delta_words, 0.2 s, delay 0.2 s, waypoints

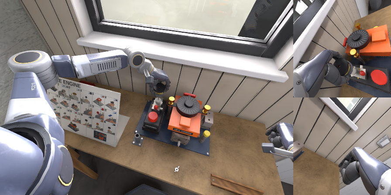R 490 502 232, 19 91 37, 39 -41 83, 0, tips 21 44 80, 17 48 125, 6 44 74, -10 40 66, -22 38 60. L 60 486 462, -1 100 1, -94 -1 -34, 51, tips 16 -14 124, 24 -81 126, 6 -79 125, -10 -43 56, -22 -42 51. Base. Camera 690, 0 76 65, 100 0 0

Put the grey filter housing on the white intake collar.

R right 0t500500500i499501500m500500501r500500500l500500501 L right 1 down 9 close 15t501486498i499508499m500506499r500500500l500500500 B500500500
